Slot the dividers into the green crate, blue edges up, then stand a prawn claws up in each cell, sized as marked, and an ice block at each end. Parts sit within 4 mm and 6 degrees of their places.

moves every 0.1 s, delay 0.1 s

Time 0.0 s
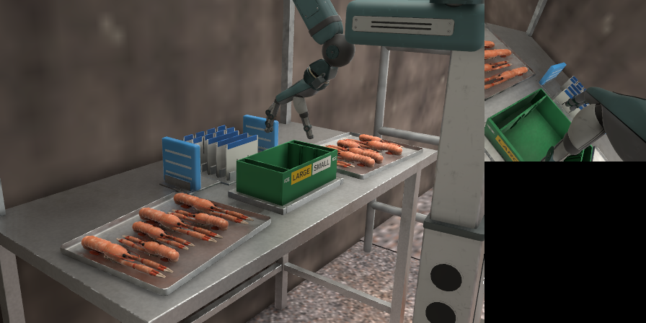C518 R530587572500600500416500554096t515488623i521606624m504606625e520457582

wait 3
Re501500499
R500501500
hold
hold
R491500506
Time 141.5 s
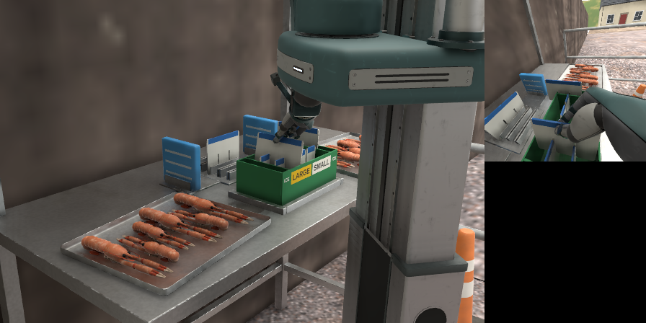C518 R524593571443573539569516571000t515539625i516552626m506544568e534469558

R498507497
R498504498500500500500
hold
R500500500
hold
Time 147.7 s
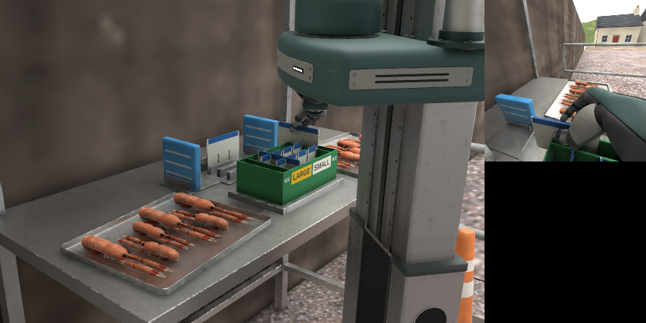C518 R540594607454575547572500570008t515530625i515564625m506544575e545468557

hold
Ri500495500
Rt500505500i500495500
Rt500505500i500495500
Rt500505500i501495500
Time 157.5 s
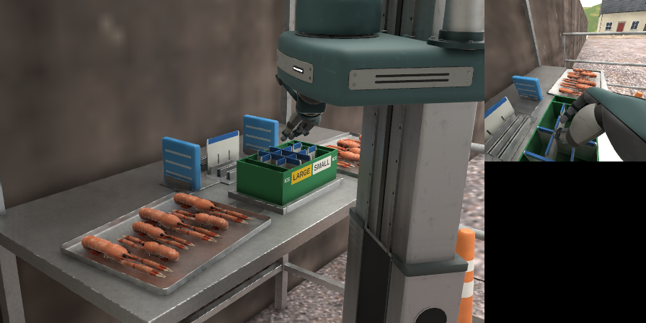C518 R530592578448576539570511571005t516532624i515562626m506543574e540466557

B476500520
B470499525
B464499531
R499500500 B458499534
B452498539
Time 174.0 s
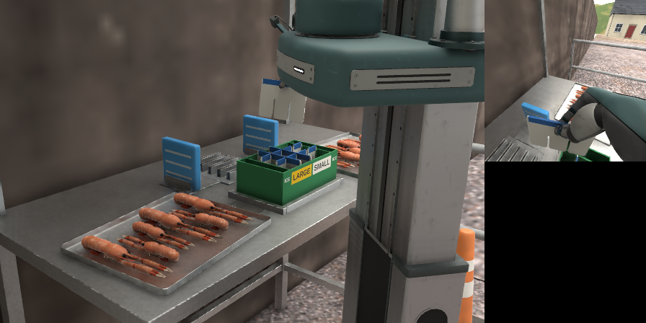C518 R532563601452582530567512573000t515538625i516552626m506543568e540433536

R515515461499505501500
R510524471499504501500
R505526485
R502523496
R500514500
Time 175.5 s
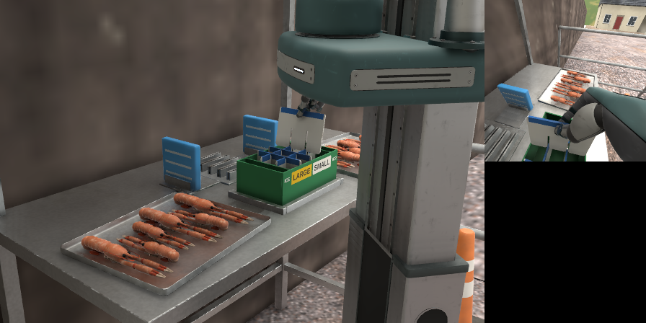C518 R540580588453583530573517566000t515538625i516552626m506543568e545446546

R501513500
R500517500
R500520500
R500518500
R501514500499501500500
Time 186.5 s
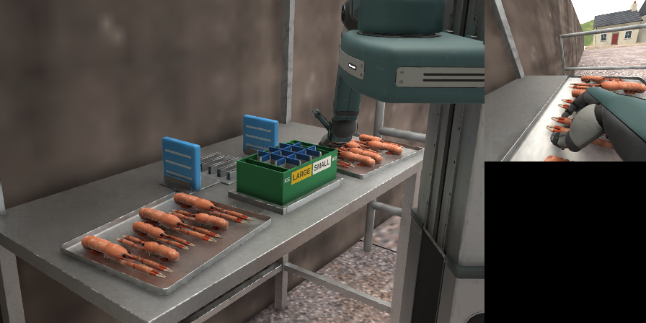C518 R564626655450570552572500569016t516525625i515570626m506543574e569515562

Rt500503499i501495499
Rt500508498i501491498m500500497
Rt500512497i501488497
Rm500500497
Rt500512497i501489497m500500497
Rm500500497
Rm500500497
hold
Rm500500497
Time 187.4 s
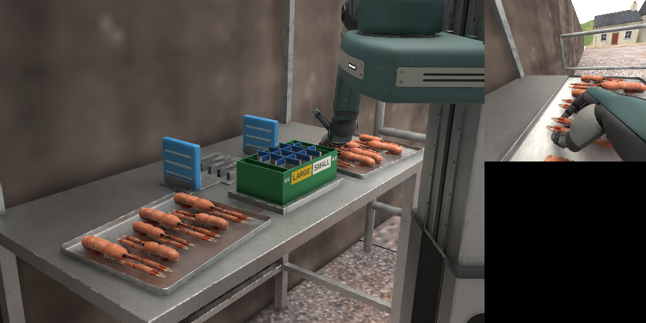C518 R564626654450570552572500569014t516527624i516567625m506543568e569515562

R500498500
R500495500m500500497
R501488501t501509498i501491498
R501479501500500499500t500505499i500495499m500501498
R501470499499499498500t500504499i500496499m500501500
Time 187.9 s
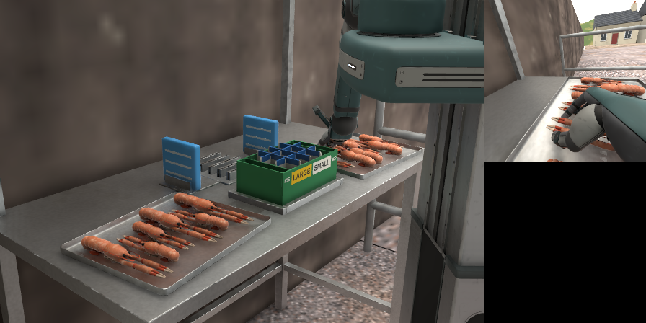C518 R565621654451570552572500569014t516527624i515567625m506544564e569509564

R501462496498498496500m500501501
R500458492497496494500t500505499i501495499
R499458486496493490500t500507499i501493499
R498463480494489486500t501508499
R496469475492486483500t501509498i502491498m500500499
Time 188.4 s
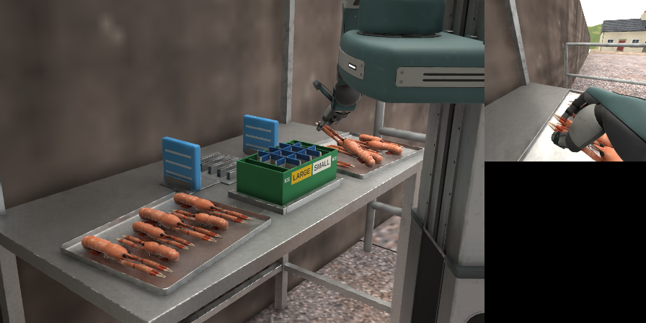C518 R566601648457580542564494577015t516527624i515568625m506545565e570483564

R495476471491483481500t501510498i502490498
R494481469490480479500t501511497i502488497
R494484468490479479500m500500499
R495485468490478479500i501489497
R496485468491477479500
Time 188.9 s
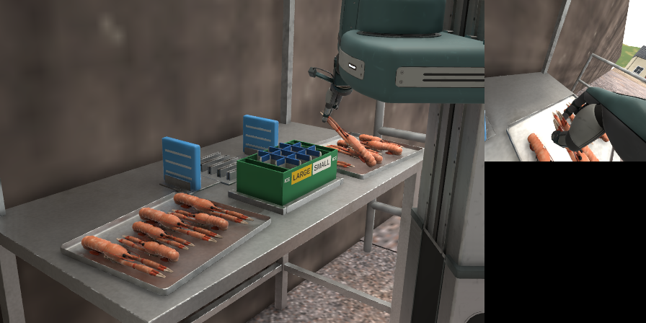C518 R564591631480597516530491595014t516527624i516567625m506545563e568462560

R499485469492476480500
R504485472493476480500
R511485474496476479500
R519483479498478480500
R526480485500482481500
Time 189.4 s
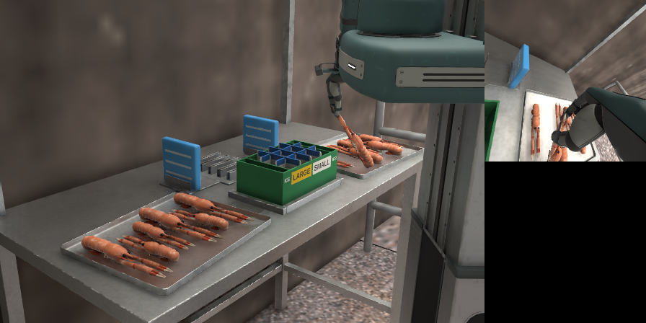C518 R570583616515599506485497599014t516527624i516567625m506545563e569449553

R531475491501486484500
R533470498501491487500
R530464504500496492500
R522459506500500496500
R509458505
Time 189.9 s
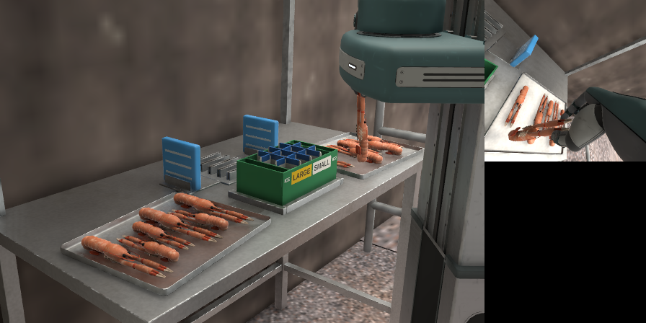C518 R585565615533594510471500596013t516527624i515567625m506545563e574436543

R493461501500499500500
R477467497500496501500
R463475492499494501500
R454483489499492501500
R450489485499491502500
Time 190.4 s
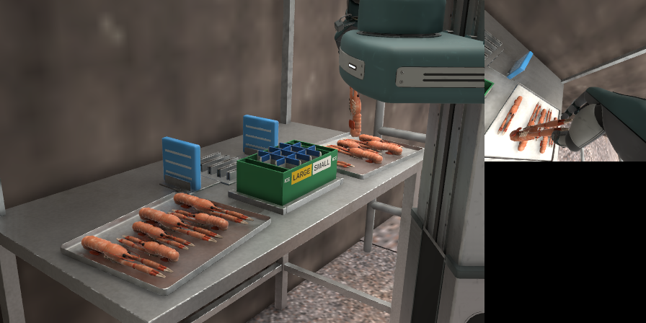C518 R571549613531594513463500593013t516527624i515567625m506545563e567425532

R448494482499491502500
R447496480499490502500
R447498477499490502500
R448499475499490502500
R450500472499490502500
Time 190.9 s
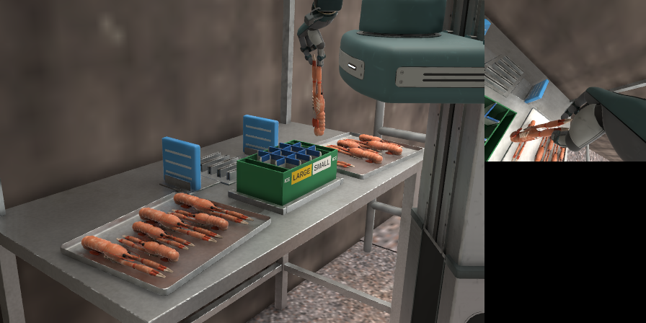C518 R544547602526595516447500585013t516527624i515567625m506545563e557421525

R451500469499490502500
R453500466499490502500
R455500464498490502500
R459500464498490502500
R463500465499490502500
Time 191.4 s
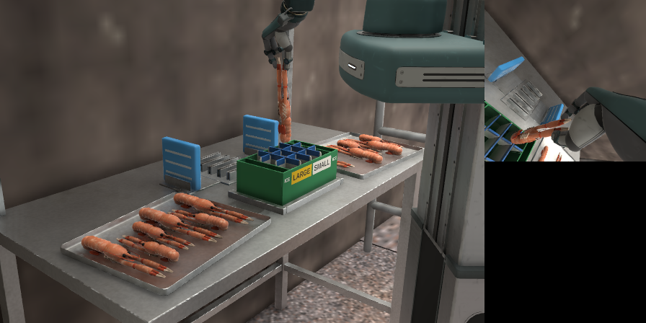C518 R521547584520596519432500573013t516527624i515567625m506545563e549418517

R469500469499492501500
R476500474498494501500
R484500481499496501500
R490500488499497501500
R494500494
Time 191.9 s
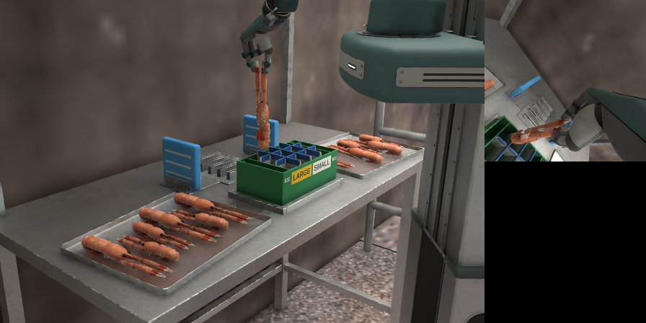C518 R510547572516597519424500565013t516527624i515567625m506545563e546417513

hold
R499500499
hold
hold
hold
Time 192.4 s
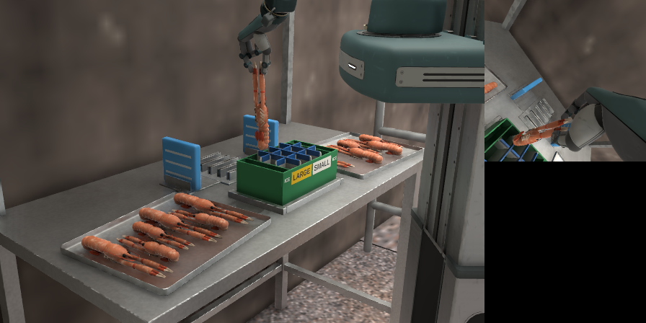C518 R509548572516597519424500565013t516527624i515567625m506545563e546417512

R500499501499502501500
R500499501498504503500t499510497
R501499500498506504500
R501499500497508505500
R501498501496510506500
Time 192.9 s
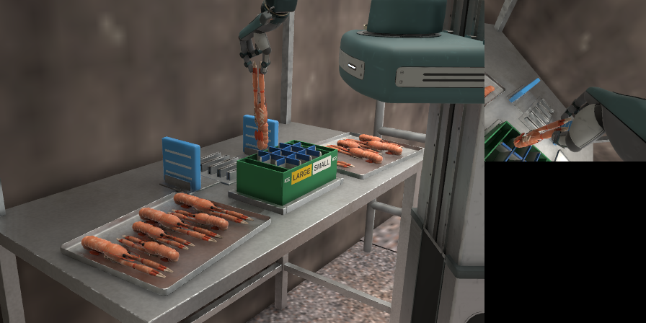C518 R509547572512598514430498572014t515527624i515567625m506545563e546417512

R500498501495511507500
R501499501496511507500
R501499501497509505500
R501499500497506504500
R500499500498504502500t501510498
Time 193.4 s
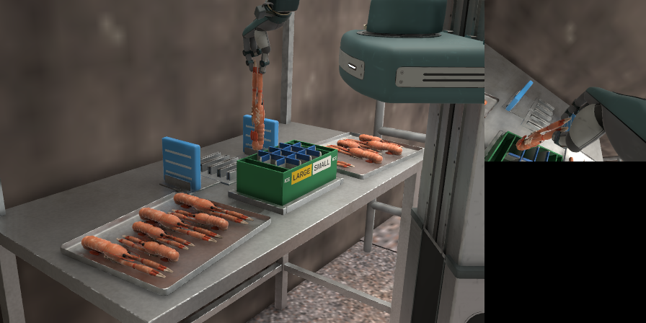C518 R509547572503600506444497583014t515527624i515567625m506545563e547416512

R500499500499503501500
R500499501500501501500
hold
R501500500500500500500
hold
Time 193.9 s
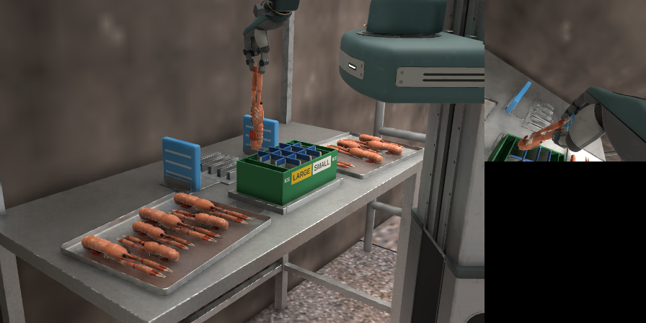C518 R509547572502600505446497584014t515527624i515567625m506545563e547416512

hold
R500502500
R501506500
R502511500t502511498
R502516500500501500500
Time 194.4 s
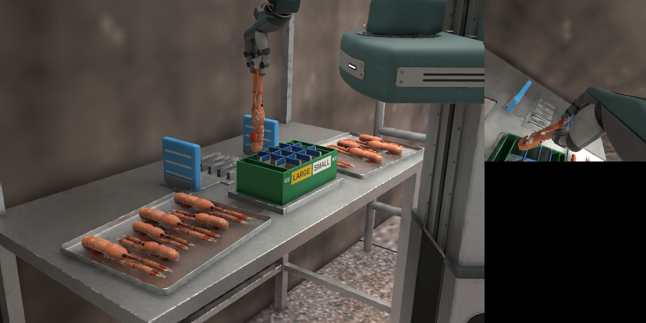C518 R509549572502600505446497584014t515527624i515567625m506545563e546418515

R502524501
R502532501
R501537500
R500539500
R500534500
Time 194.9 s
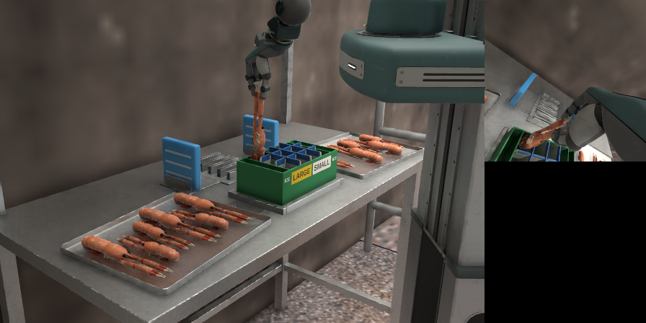C518 R510567572502600504447497585013t516527624i515567625m506545563e538429529

R500527499
R501519499
R500512500
R500505500
hold
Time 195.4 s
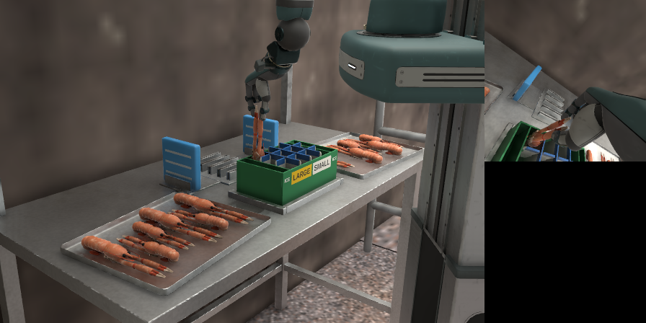C518 R510576572502600505447497585013t516527624i515567625m506545563e534437536

hold
hold
R496502498500498499500
R493502497500496498500
R495502497501494497500
R498501498502493496500
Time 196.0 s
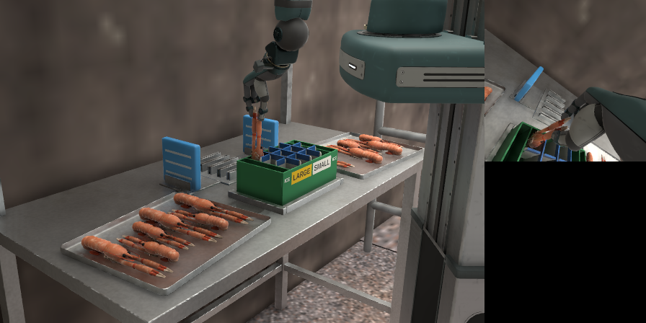C518 R508576571503600505443497582013t516527624i515567625m506545563e533437535

R499501498503493496500
R500502498503494496500t501508498i501492498
R500502499t500503499i500497499
R500502499500499499500t500499500i500501500
Rt500497500i500503500
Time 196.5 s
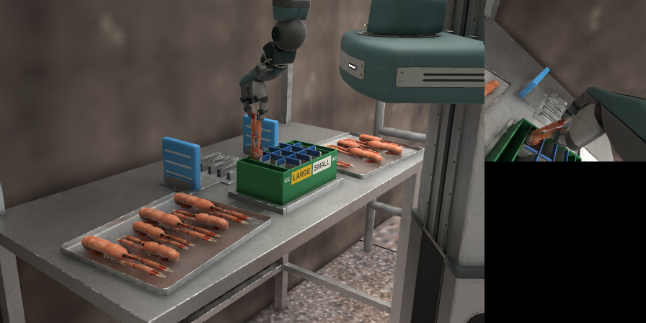C518 R508576571508599510436497577014t516527624i515568625m506545563e532437535

Rt500496500i500504500
hold
Rt500497500m500500501
Rm500499505
R500498500t499498500m500498507
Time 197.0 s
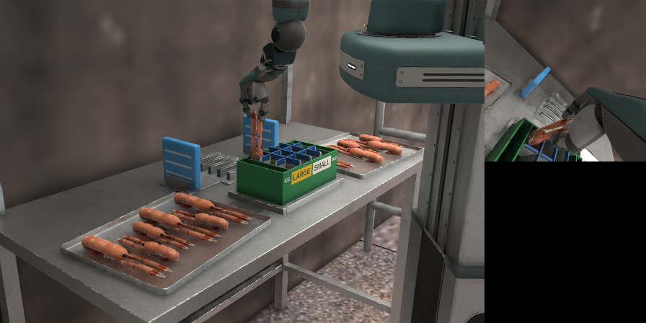C518 R508576571508599510436498576021t516522624i515572625m506545564e532437535

R500493500m500499507
R500486500m500500506
R500481500
R500478500
R500480500m500500501
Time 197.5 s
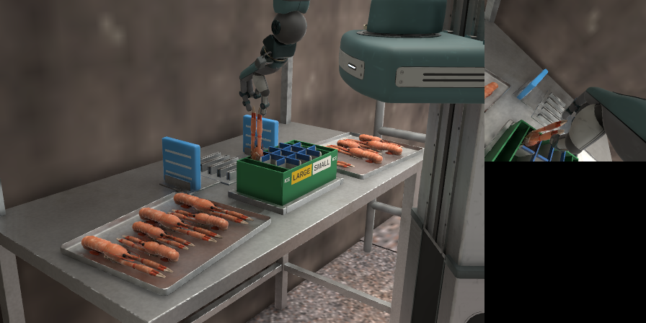C518 R508570571508599510436498576022t515521624i515572625m506543573e535431530

R500485500m500500501
R500492500
hold
hold
hold
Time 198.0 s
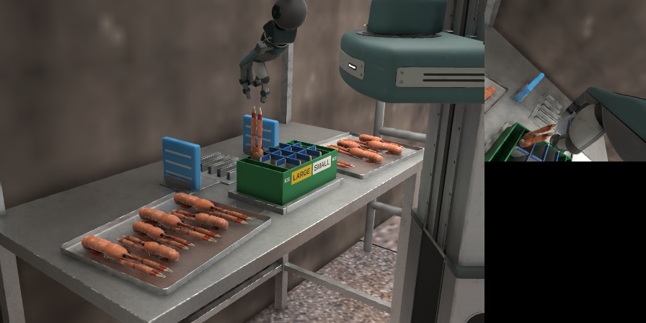C518 R508564571508599510436498576022t515521624i515572625m506543574e537427527

hold
R507500510499506503500t500501500
R515501521498514506500
R525501532498521509500
R532501539498526512500
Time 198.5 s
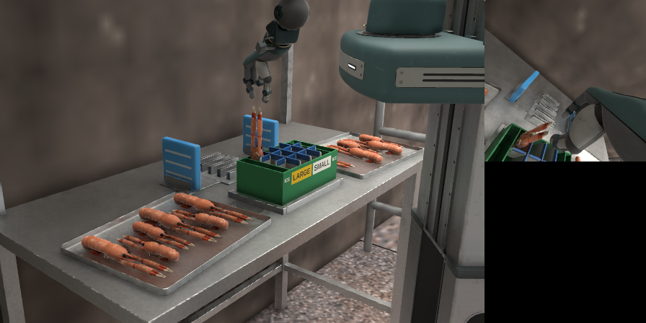C518 R512565576503600507447496585021t515522624i515572625m506543574e541429530

R538501540498529513500
R543501540499529514500
R546500539500529513500t500499500
R549501536500528513500
R551500533501527513500
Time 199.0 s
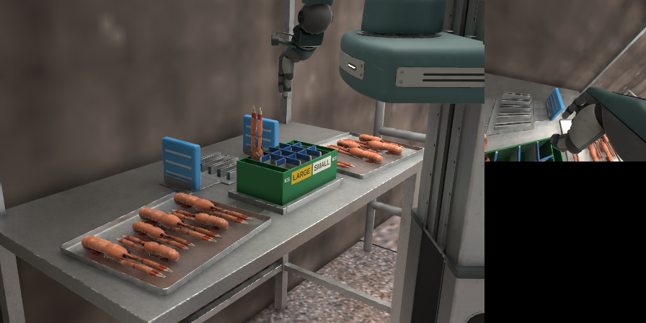C518 R532565597482598508498492600021t515522624i515572625m506543574e553433539

R552501530502527513500
R553503528502526513500
R554506526502524512500
R553513524503522511500
R551521521503521510500
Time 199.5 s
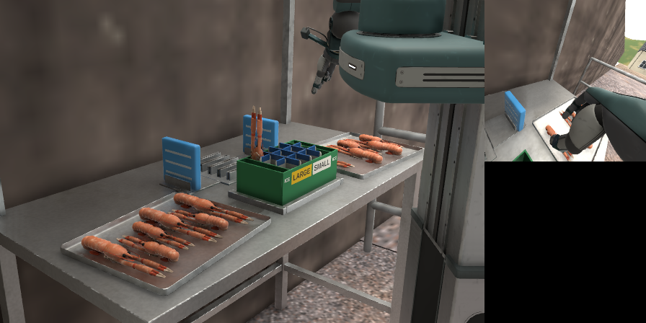C518 R558567613466591523546495589022t515521624i515572625m506543574e567440547

R546531517503518509500
R539540514503515507500
R530548509502511505500
R521552504502508503500
R513553498502505502500
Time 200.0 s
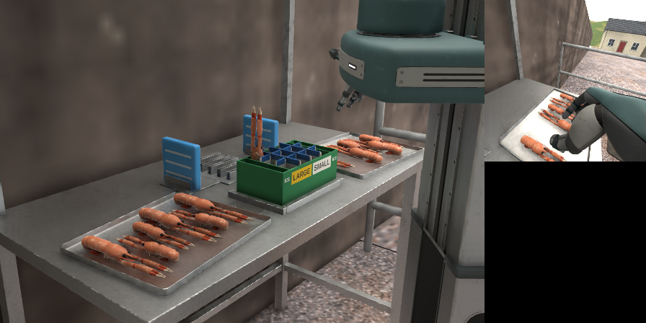C518 R577587621461585536569500573022t515521624i515572625m506543574e577462558

R506551494
R502541493
R501528494
R501514496
R501505499
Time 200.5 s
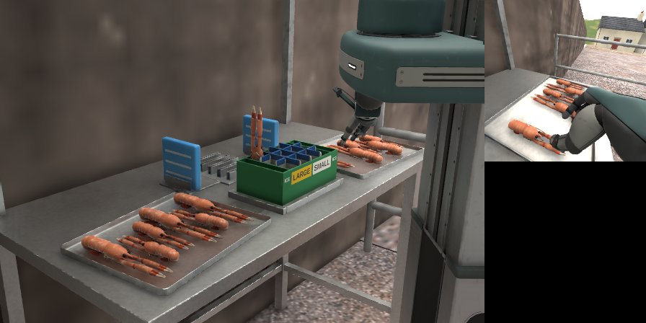C518 R579608619461584539571500571022t515521624i515572625m506543574e579479563

hold
hold
R500509500499500500500
R499520500
R499526500499499499500
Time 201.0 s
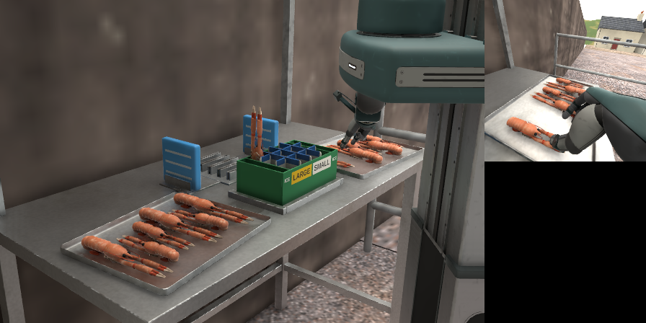C518 R579611619461584538571500571022t515521624i515572625m506543574e579483564

R499526501
R500522500
R500517500
R501514500
R500512500
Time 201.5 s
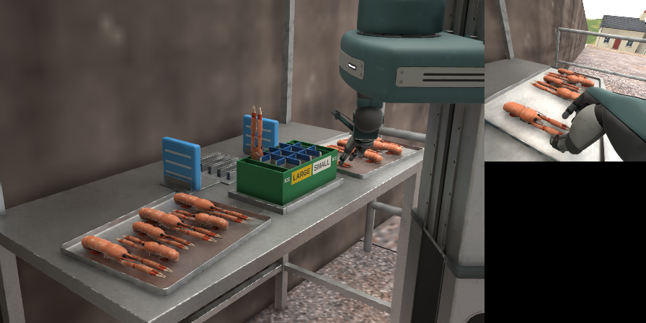C518 R579623620462585537570500571022t515521624i515572625m506543574e579494564

R500507500
R500502499
Rt499503500i500498500
Rt500507499i501494499m500500497
hold
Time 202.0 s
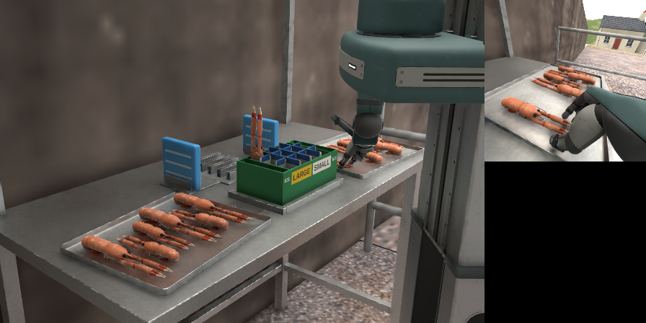C518 R579626619462584537570500571019t516523624i515571625m506543573e579496564

Ri500495499m500500497
Rt499504500i500497500m500500497
Rt499501500i500499500m500500497
Rm500500497
Rt499502500i500499500m500501498
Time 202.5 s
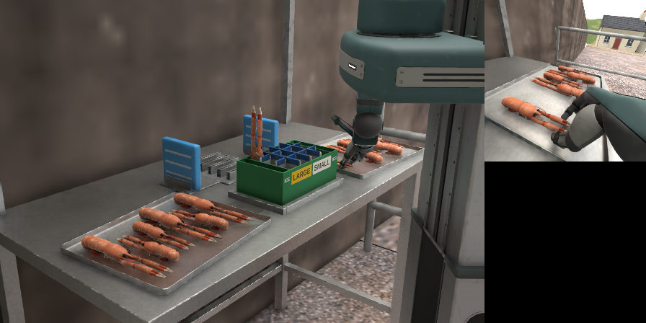C518 R579626619462584537570500571014t516526624i516567624m507543568e579496564

R500497501
R500493501
R500485502500499499500i500497500m500500501
R499476504500498498500
R499469508498496497500t500502500
R498467511497493494500t500503499
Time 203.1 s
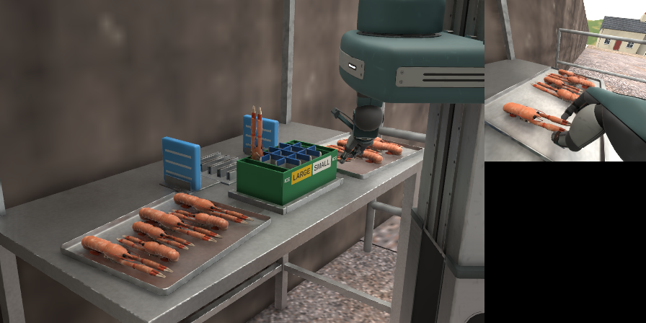C518 R579618621463585536569499573014t516527624i515567625m507544568e578486564

R497469516495489490500i500497499
R497473521494485487500
R497477526492481484500t500503500
R496481528491479483500
R495484528492478483500
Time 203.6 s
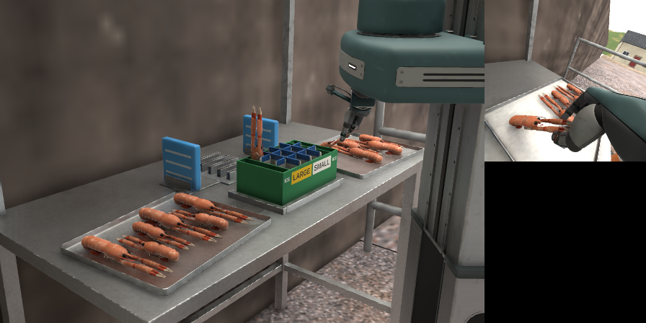C518 R578604631476596517546495589013t515527624i515567625m507544568e576473562

R494486527493477483500
R490486525494475483500
R486485523495475483500
R480483519497476485500
R475481515499478487500
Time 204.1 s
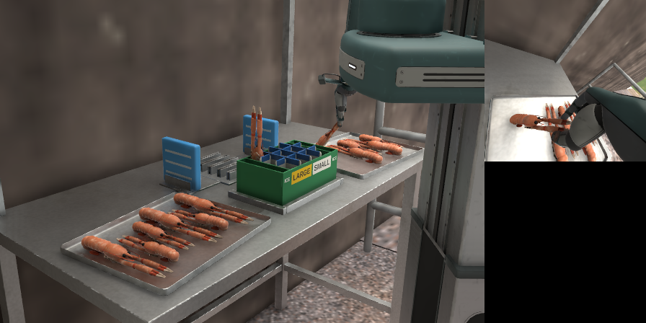C518 R574596644504600501502499600013t515527624i515567625m507544568e570472562

R473475510501481490500
R472468505501485492500
R474460501501489495500
R476455497501492497500
R477456492502492497500
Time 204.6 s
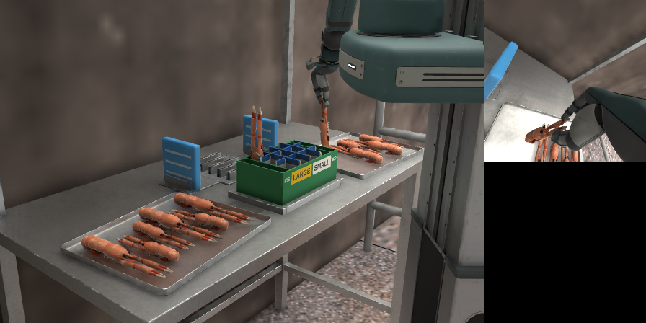C518 R561579647519598506473500596013t516527624i515567625m507544568e563459558

R477460487503491497500
R472469479504488495500t501504499i501496500
R468478472505485493500t501505499m500500499
R465488465507482491500t501506499i501494499m500500498
R464495460508480490500i500493499
